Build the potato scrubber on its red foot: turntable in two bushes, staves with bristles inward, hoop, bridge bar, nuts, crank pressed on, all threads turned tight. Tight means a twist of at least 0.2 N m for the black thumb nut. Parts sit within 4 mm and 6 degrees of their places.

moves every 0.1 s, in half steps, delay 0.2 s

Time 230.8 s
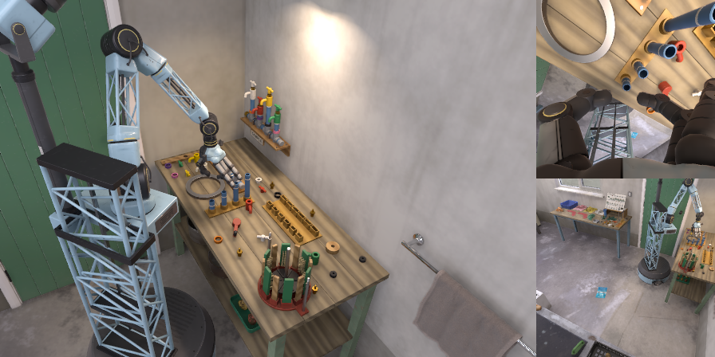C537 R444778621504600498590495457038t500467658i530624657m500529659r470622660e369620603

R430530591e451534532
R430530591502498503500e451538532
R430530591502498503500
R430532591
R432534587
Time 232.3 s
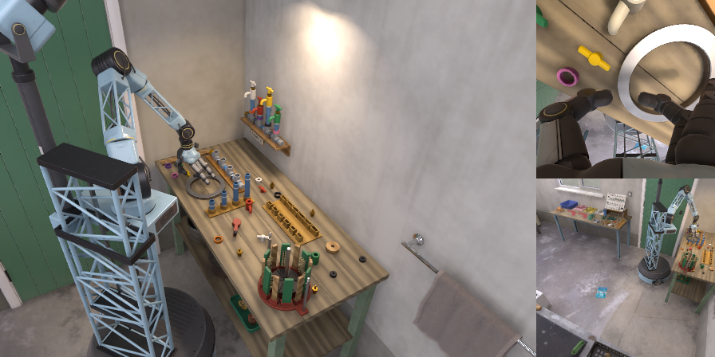C537 R409812667503600499591497460039t500467658i530624657m500530660r470625657e347651629

hold
R500500500
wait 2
R499512503
R500526504
R500536504
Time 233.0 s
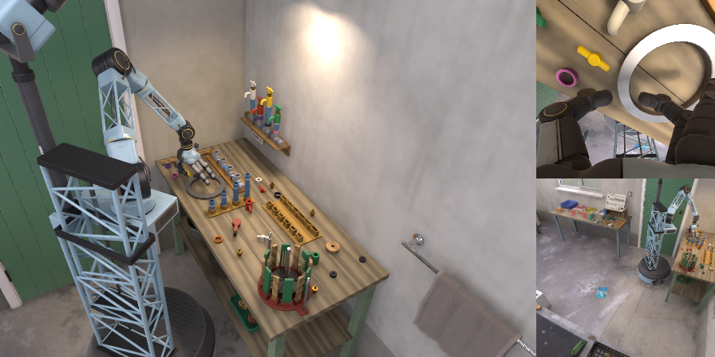C537 R409812667503600499591497460039t500467658i530624657m500530660r470625657e347651629

R502536503
R500534500
R500530500
R501516502
hold
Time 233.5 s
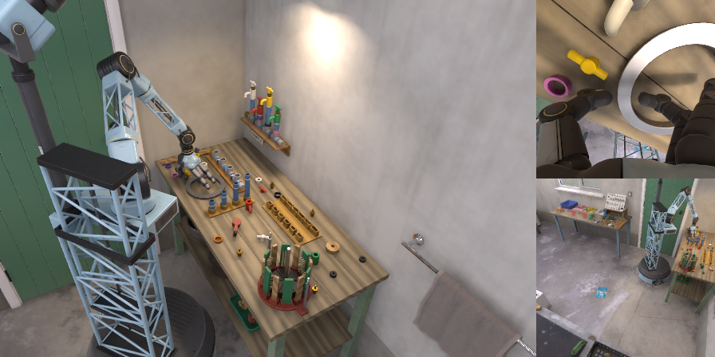C537 R409821668503600499591496460039t500467658i530624657m500530660r470625657e350656634

R500500500
hold
hold
R499502498
R499504498
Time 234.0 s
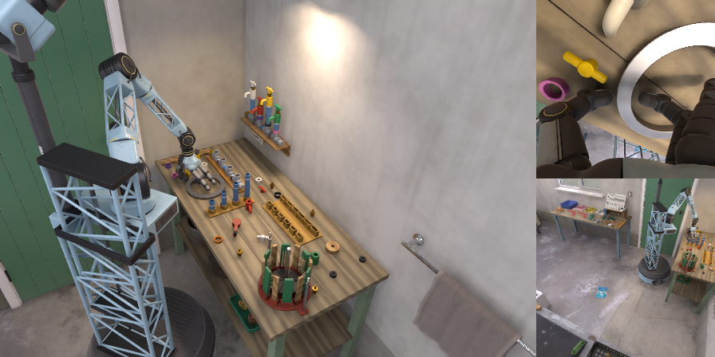C537 R409823668503600499591497460039t500467658i530624657m500530660r470625657e351658635

R500508500
R500510500
R500510500
R502500499
R502498499
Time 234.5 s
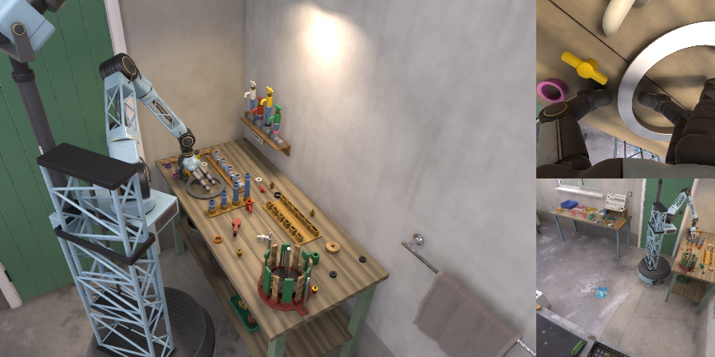C537 R409824668503600499591497460039t500468657i530624657m500530660r470625657e351658636

hold
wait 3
Rt500502500m500499500
Rt500505500m500495500
Rt500505500
Rt500504500m500495500
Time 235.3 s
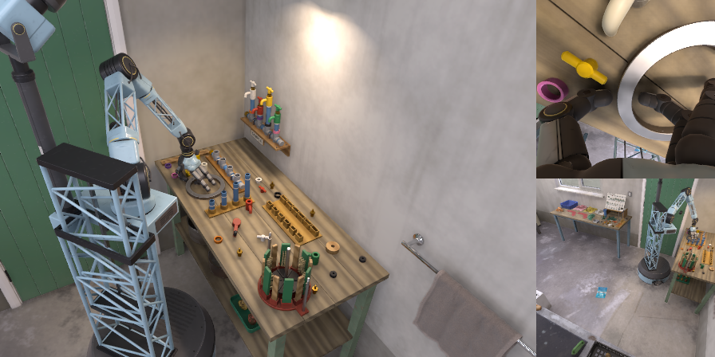C537 R409824668503600499591497460039t500468658i530624657m500530660r470625657e351658635

Rt500503500m500495500
Rt500503500m500495500
Rt500503500m500495500
Rt500503500m500495500
Rt500504500m500495500
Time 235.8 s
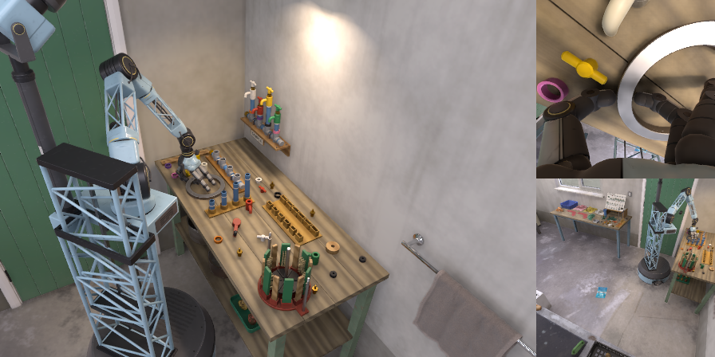C537 R409824668503600499591497460026t500473658i530624657m500523660r470625657e351658635

Rt500504500m500499500
Rt500500499
Rt500505496i500497503m500489494r500496503
Rt500512493i500493505m500478488r500493506
Rt500517491i500493506m500473483r500493506
Ri500492506m500475484r500492506
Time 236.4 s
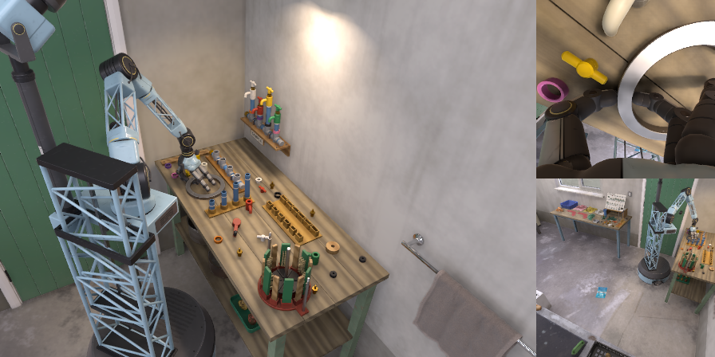C537 R409824668503600499591497460019t500476658i530624658m500519660r470624657e351658635

Rt500518491i500492506m500474484r500492506
Ri500492506r500492506
Ri500492505r500492505
Ri500492505m500473483r500492505
Ri500492505r500492505
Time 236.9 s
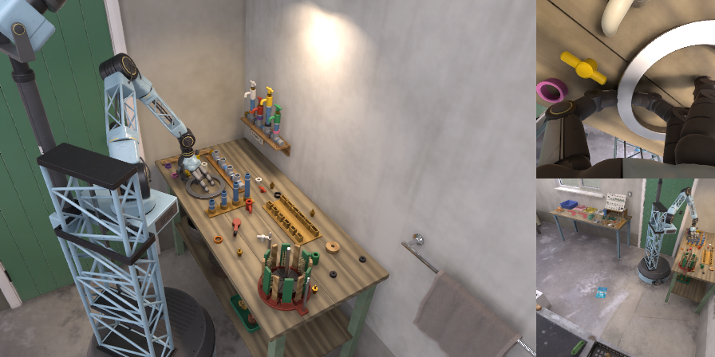C537 R409824668503600499591496459016t500478657i530614666m500517659r470614665e351658636

Ri500492505r500492505
hold
hold
R498488501i500492505r500492505
R498474501
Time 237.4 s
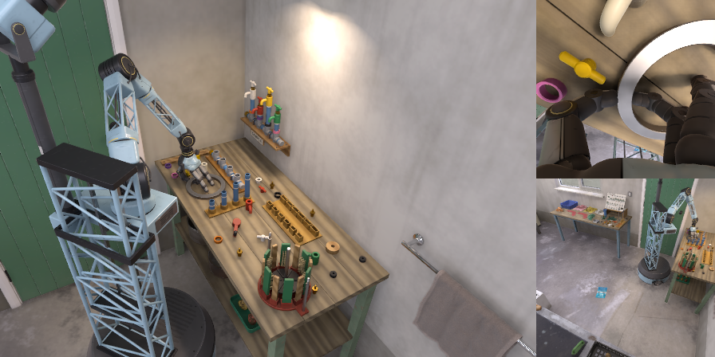C537 R410823668504600498591495459016t500478657i530610668m500517659r470610668e350659635

R500462500i500492505r500492505
R505456497500500504500i500494503r500492504
R509452496504500509500
R513448494506500517500
R517446494511500524500i500497501m500472481r500496501
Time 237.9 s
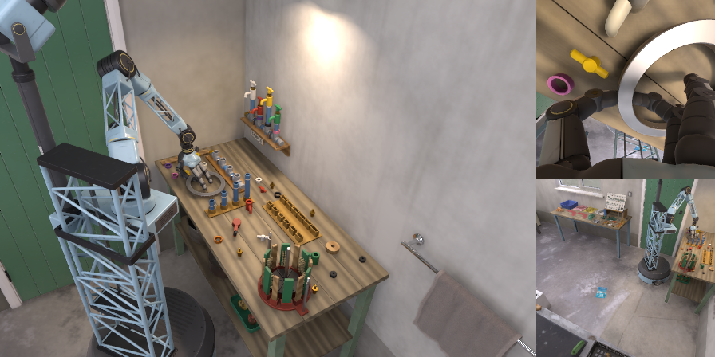C537 R409817668502600499591498460016t500478657i530601674m500517660r470601674e351654632

R521444491511500528500e592448473
R527442490515500533500t500516491i500497501r500498501e601452472
R532440487516500535500
R538436485517500537500
R539436482515500538500
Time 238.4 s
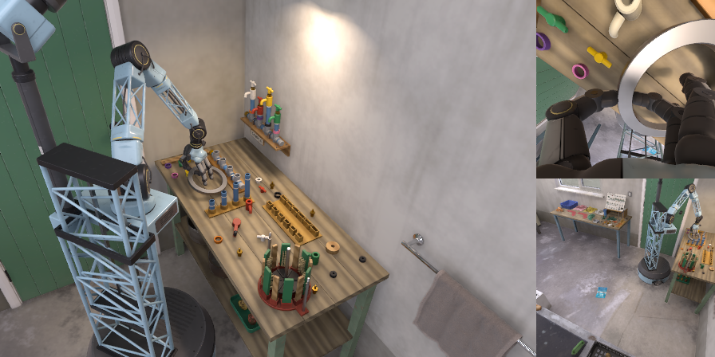C537 R413804666481598508590521461016t500478657i530596676m500517660r470594676e371640626

R527444487510498527500
R516456495504500514500
R502474499500500504500
hold
R502498499
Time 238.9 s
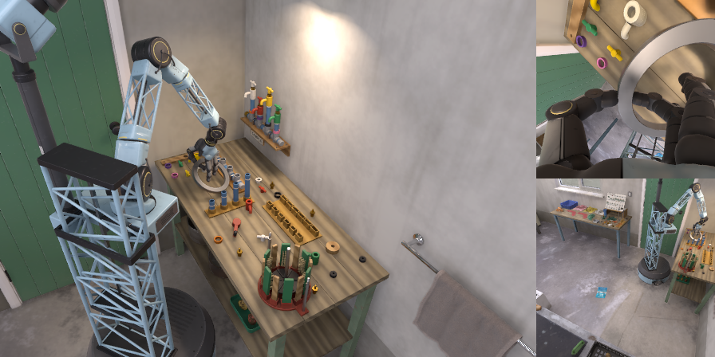C537 R420790663458589519581546464016t500478657i530595676m500517660r470594676e391633619

hold
R500498500
hold
hold
R500476500
R500450500
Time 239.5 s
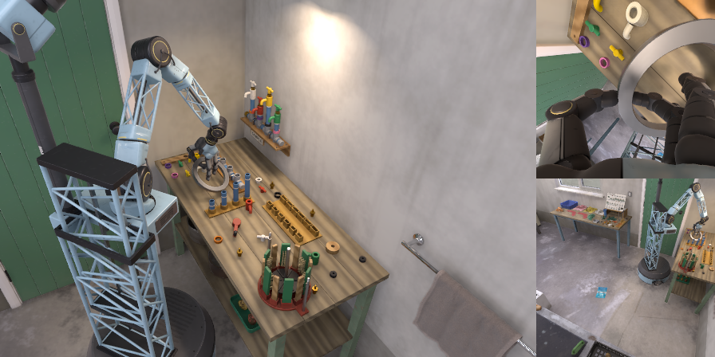C537 R420789663457588519581547464016t500478657i530595676m500517660r470594676e392633618

R502420499e474456453
R502406496e472450442
R509398485e479444430
R519400466e489444424
R536414441e502452425
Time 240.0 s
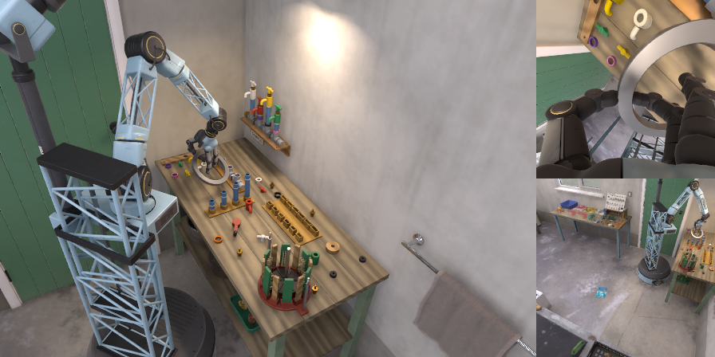C537 R420776663457588519581547464016t500478657i530595676m500517660r470594676e388625610

R546432425e512460430
R553444413e518466436
R556448409500498500500e520470439
R557450408
R557450408
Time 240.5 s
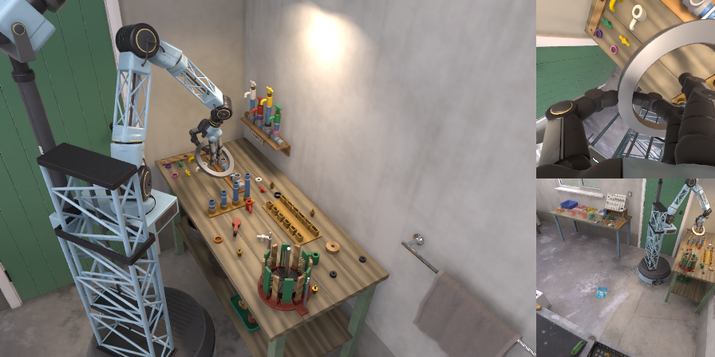C537 R429756648457588519581547464016t500478657i530595676m500517660r470594676e389613591

R557448408
R557450408
R556452406
R557454408
R558454405498500501500
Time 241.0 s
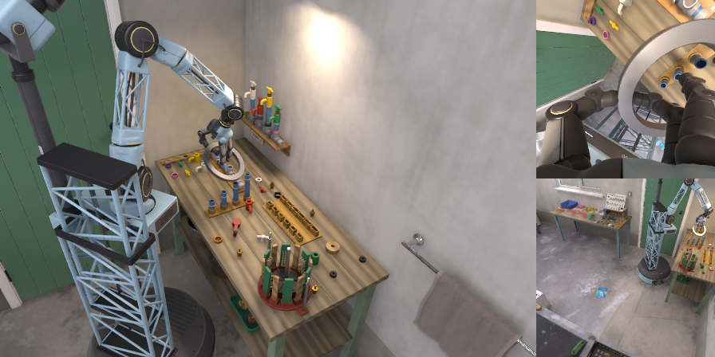C537 R442743626457588520581548465016t500478657i530595676m500517660r470594676e393606575

R559458404t500516492m500471480
R559464404
R561468403e518500491
R561472403e522504500
R563476402e529508505
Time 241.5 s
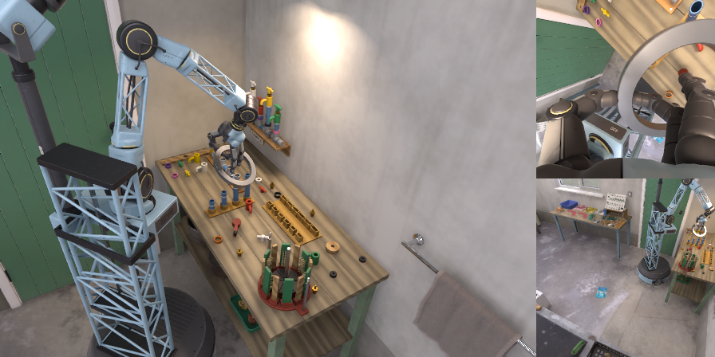C537 R457732602456587520580549465016t500478657i530595676m500517660r470594676e397603564

R562480400e538512507
R562486398e545514514
R562490400500498500500e552516518
R562496398e562522522
R562500398e568526520
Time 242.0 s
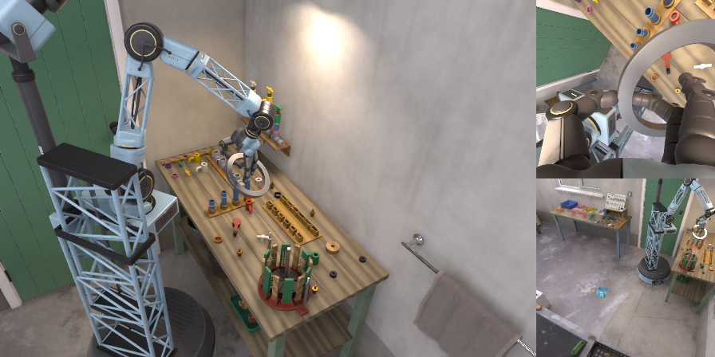C537 R471727577455587520580549465016t500478657i530595676m500517660r470594676e404604565

R562504400e573528517
R562510400497500499500e580532513
R562514400
R562516400
R560518401
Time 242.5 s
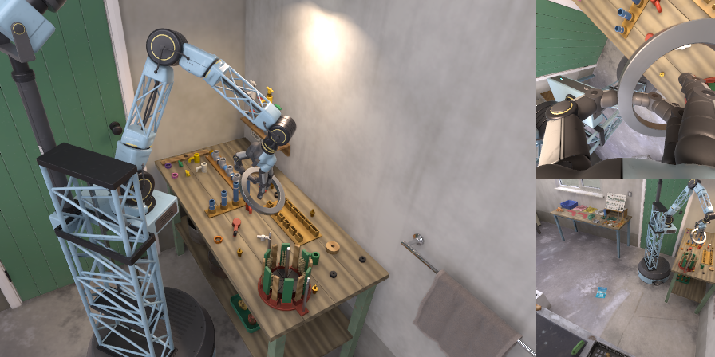C537 R487727552454587521579550465016t500478657i530595676m500517660r470594676e422611570

R560520401
R559520400499500498500
R559520400
R560520401e586552471
R557520408499500498500
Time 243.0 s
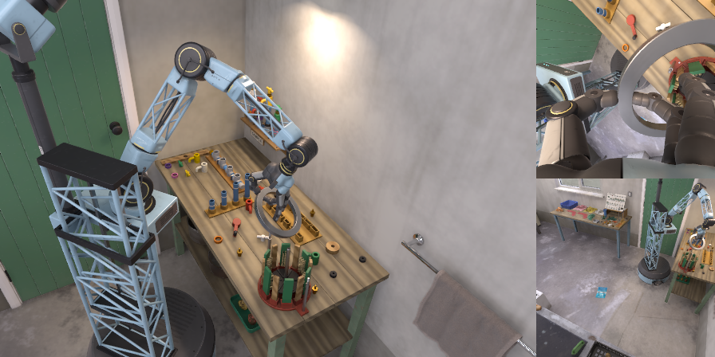C537 R502732527454586520579551465016t500478657i530595676m500517660r470594676e445621567

R551524417
R534540442
R519556466
R508558490
R501546497
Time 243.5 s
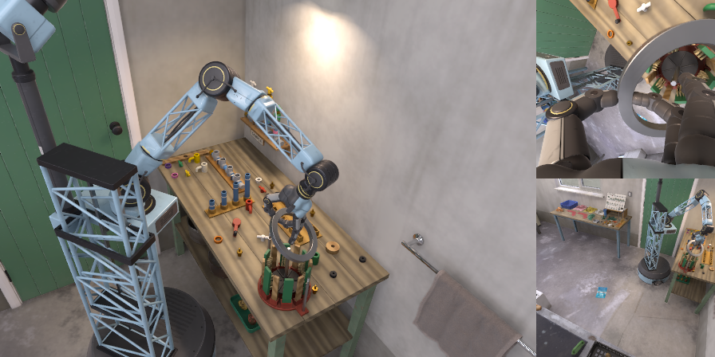C537 R515739505453586521579551465016t500478657i530595676m500517660r470594676e464634558

R498526501
R498510501
R501502502
hold
hold
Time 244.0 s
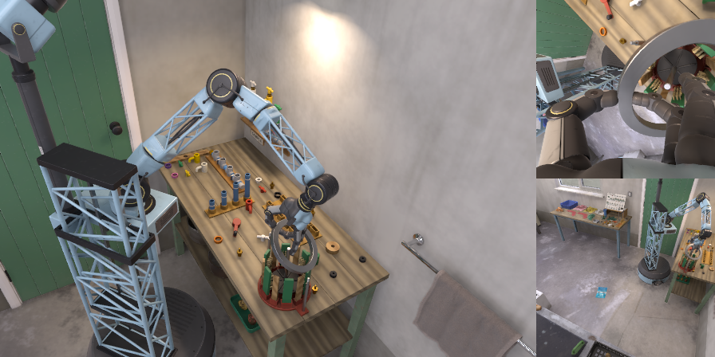C537 R516749504453586521579551465016t500478657i530595676m500517660r470594676e469638558

hold
hold
hold
R494512502497500495500
R491526504493500490500
R485540507493500485500e487494525
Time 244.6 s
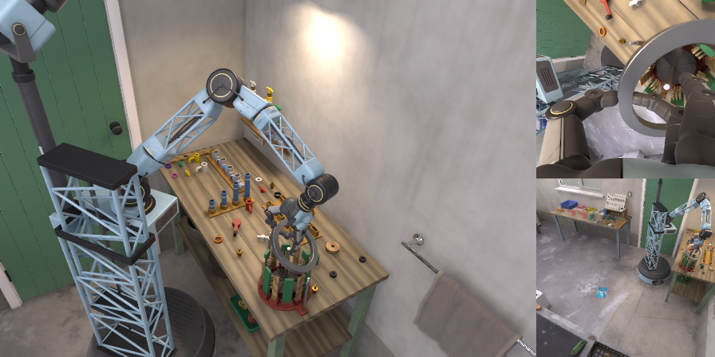C537 R516749504454586520579551465016t500478657i530595676m500517660r470594676e469638558

R484544505492500484500e486492526
R484544505492500484500e484490523
R487538506492500484500m500471479e482488516
R489534505492500484500e481488515
R489532505493500485500e482488512
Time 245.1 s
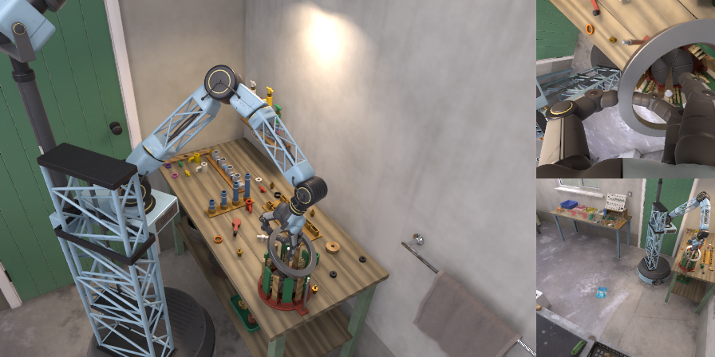C537 R513759505462591516583541463016t500478657i530595676m500517660r470594676e466637563

R489532505492500484500
R489532505491500482500
R487534506490500480500
R487534506491500479500
R489536505490500478500
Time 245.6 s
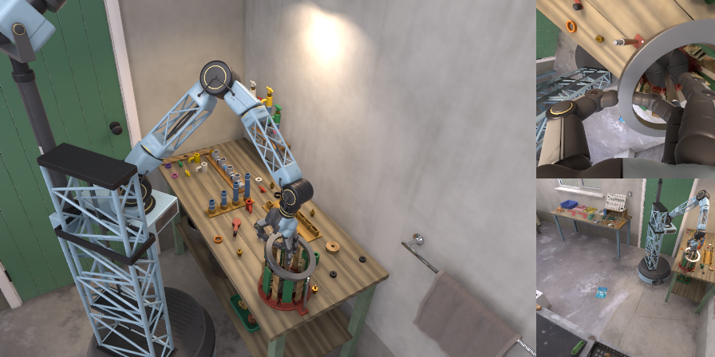C537 R511768506474596510588528461016t500478657i530595676m500517660r470594676e462634566

R489534505490500478500
R492532505491500479500
R493526504492500484500
R496516500
R498506501497500495500
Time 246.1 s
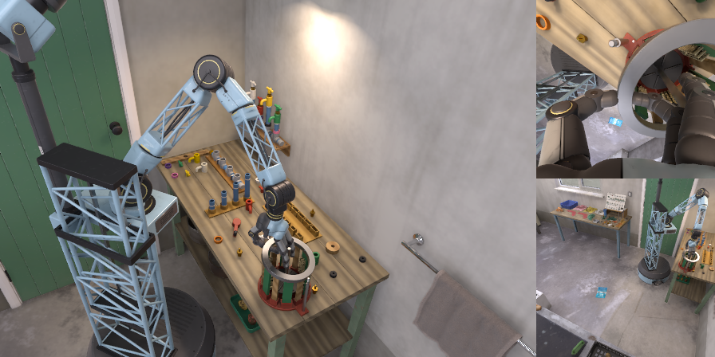C537 R508777507491600503591510459016t500478657i530595676m500517660r470594676e457630568

hold
hold
hold
hold
hold
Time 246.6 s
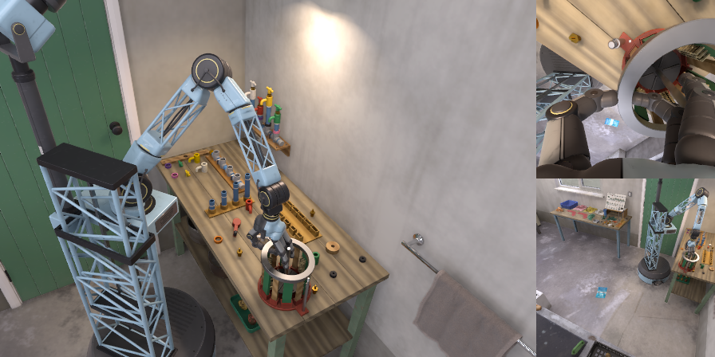C537 R508780507495600501591505459016t500478657i530595676m500517660r470594676e455629568

R498500501501500497500
R498506501500500496500
R498510504499500491500
R498510504499500491500
R498508501497500492500
R497508499497500495500
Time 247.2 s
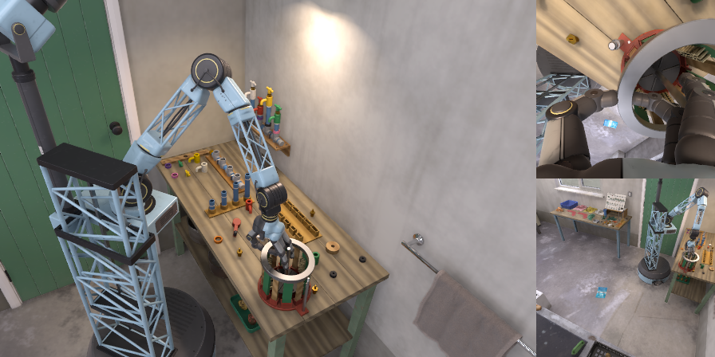C537 R508782508498600500591502459016t500478657i530595676m500517660r470594676e455629567

R498510501497500495500
R498510501498500494500
R498512501498500494500
R500510500
hold
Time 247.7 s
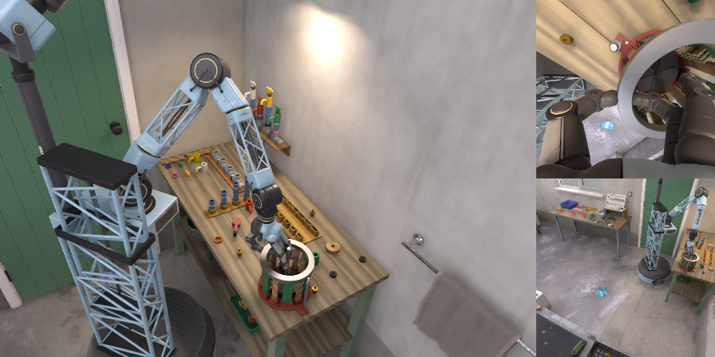C537 R508784508503600499591497459016t500478657i530595676m500517660r470594676e455628566

R500500500
hold
hold
R500500500t500513494m500475483
Rt500506498m500488494
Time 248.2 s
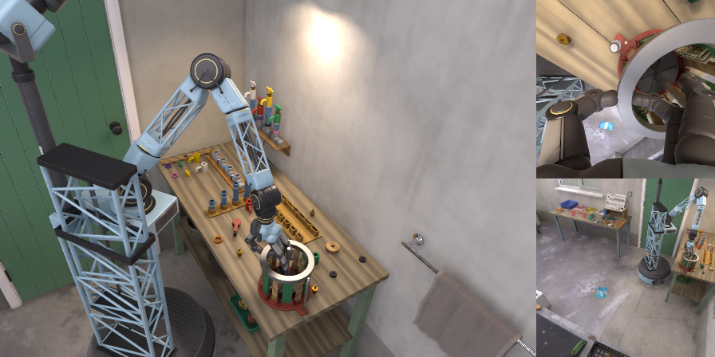C537 R508785508504600498591496459015t500478658i530595676m500517659r470594676e455628565

Rt500499500m500499500
Rm500501500
hold
Rt500500499m500500499
Rt500498499m500501499
Rt500494500i500507497m500506499r500507497
Rt500493501i500518490m500508500r500517491
Rt500495500i500520488r500517491
Rt500499500i500518488m500503501r500516490
Rt500502500i500513490r500513490
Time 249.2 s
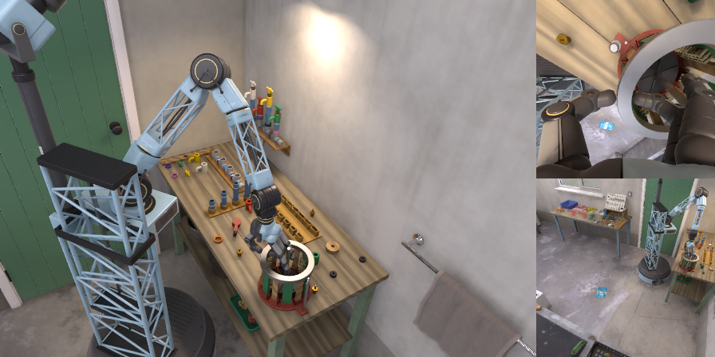C537 R508785508504600498591496459028t500472658i530602673m500524659r470601674e455628565

Rt500502500i500509493r500510492
Ri500506495m500499500r500508493
hold
Rr500503497
Ri500501499
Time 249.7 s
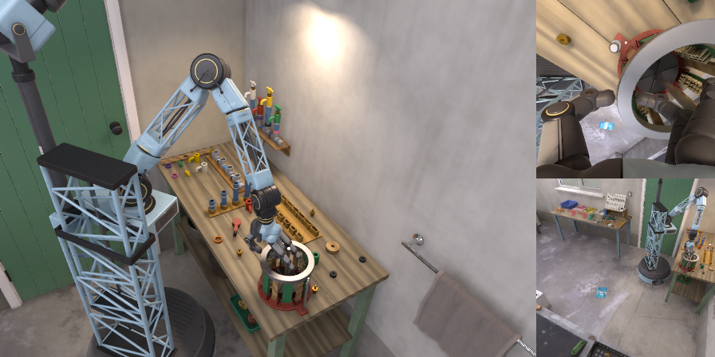C537 R508785508504600498591496459032t500471658i530623659m500527660r470621660e455628565

hold
R500492500
R500472500e482490512
R500446500
R500418500
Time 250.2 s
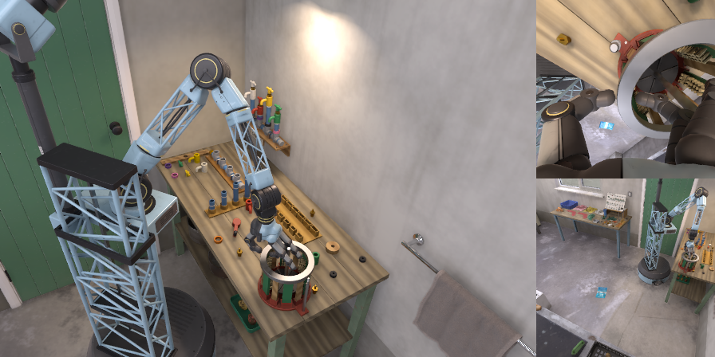C537 R508785508504600498591496459031t500472658i530624657m500526660r470624657e455628565

R498404504t500497500m500503500
R492406513t500494500m500506500
R480426535499502503500t500491502m500510502
R463458564499506503500t500489507m500511507e417456497
R447488591499510503500t500489511m500510511e412450474
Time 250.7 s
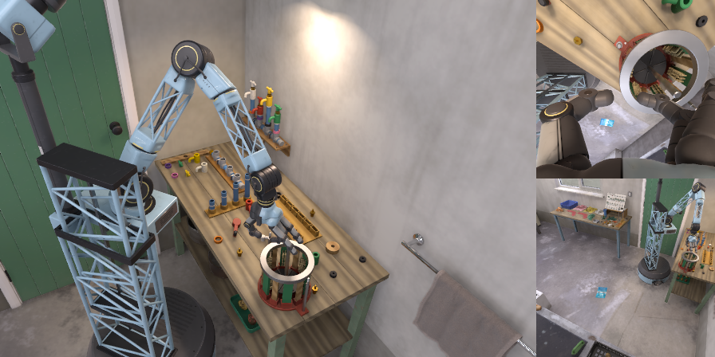C537 R507764509505600498591495459038t500468658i530624657m500530660r470624657e440619568

R436508608501510502500t500489515m500507513e415452457
R434518615501510502500t500489512m500510511e428462459
R435524616501510502500t500491507m500510507e440474481
R435522613501510502500
R435522613501510502500
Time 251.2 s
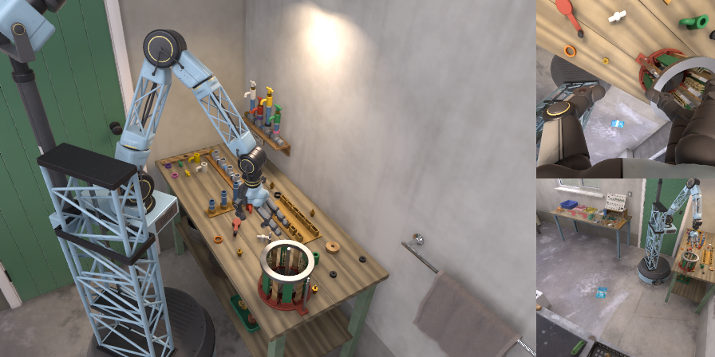C537 R493763534503600498588496452072t500451675i530624657m500546676r470624657e420608562

R435522613503510501500
R434524612503510501500t500499500
R434524615501510502500
R433524617501510502500
R431524618501510502500
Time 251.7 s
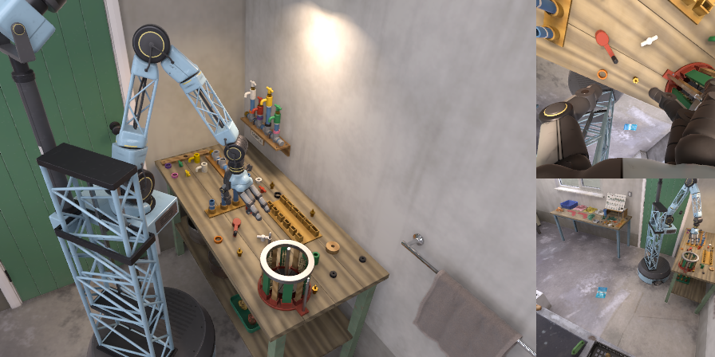C537 R477769562503600498583496444081t500447676i530624657m500551678r470624657e408606567

R432522616503510501500
R433522617503510501500
R433524617504512502500
R433524617504512502500
R433522617504510502500
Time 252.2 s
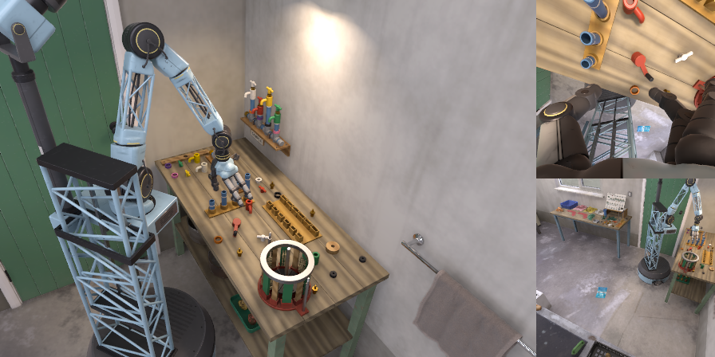C537 R460775591503600497577496437082t500446676i530624657m500551678r470624657e397608580

R433522617503510501500
R433522617503510501500e447530561
R433524617501510502500
R433524617504510502500
R433524617504510502500
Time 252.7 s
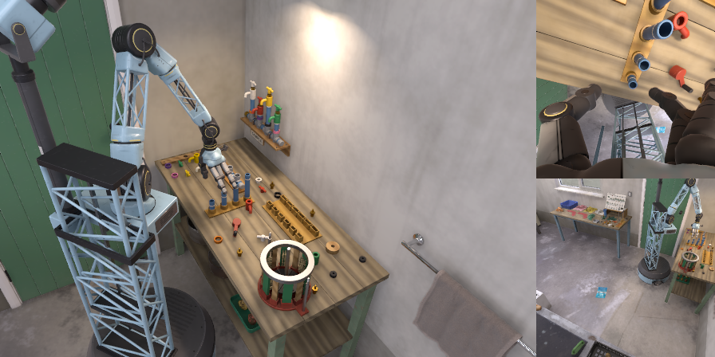C537 R443781621502600498571497429082t500446676i530624657m500551678r470624657e385614594

R435522616503510501500
R434522619501510502500
R434524619503512501500
R435524616504512502500
R433524617503510501500
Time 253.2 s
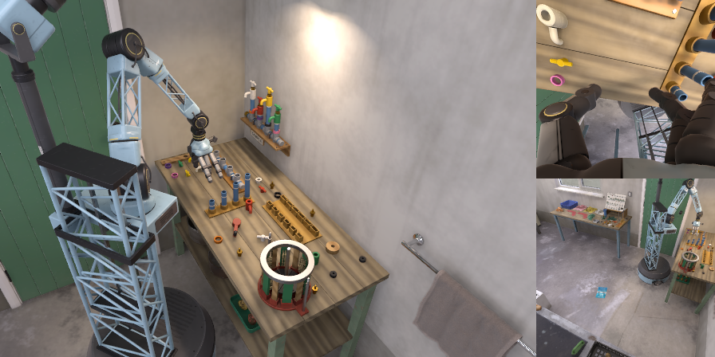C537 R426787650501600498564498423082t500446676i530624657m500551678r470624657e370624609

R433524617503510501500
R433524617503510501500
R435524616504510502500
R435524616503510501500e452566543
R435524616501510502500e453570542
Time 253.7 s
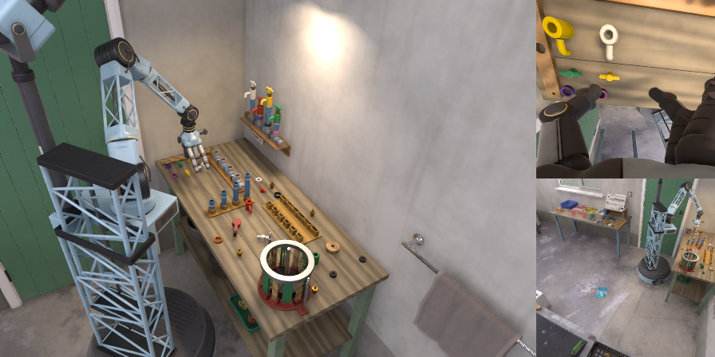C537 R409793679501600499556498417082t500446676i530624657m500551678r470624657e356638621

R434522615503510501500
R440522610503510501500
R450526592503508501500
R463532567503506501500
R482536535504504502500
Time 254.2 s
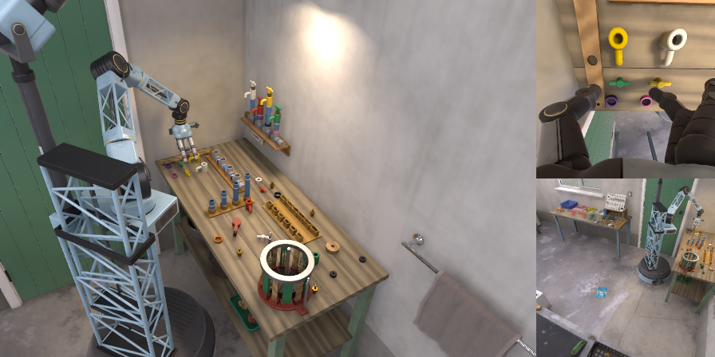C537 R393799708501600499548498412082t500446676i530624657m500551678r470624657e344656631

R496534512
R504524502
R502510499
hold
hold
